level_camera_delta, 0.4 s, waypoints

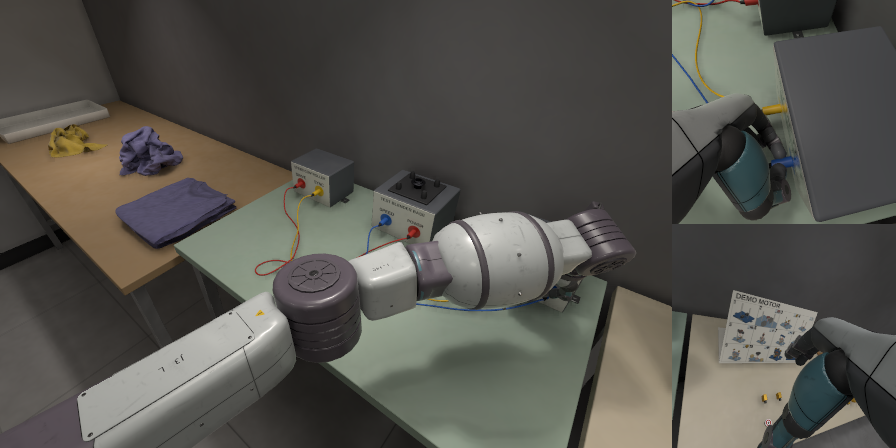R 453 213 108, 0 100 0, 96 0 28, 119, tips 21 -14 152, 30 130 154, 6 130 155. L 458 580 502, 60 80 7, 72 -50 -48, 0, tips 20 -45 132, 27 -71 136, 9 -56 79. Base. Camera 1485, -1 60 80, 100 1 0

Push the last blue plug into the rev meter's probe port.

R502502502500500500500t500500500 L499500502500500500500t501501500i500499500m500500500 B500500500
